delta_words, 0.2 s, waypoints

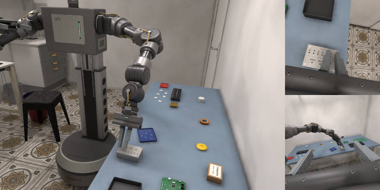R -592 110 993, 92 7 -39, -38 -11 -92, 110. L -58 495 628, -16 84 -51, -95 0 31, 13. Camera 549, 2 40 91, 100 -4 0

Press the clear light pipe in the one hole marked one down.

R right 0 L right 1 down 9 tipaway 1 open 1
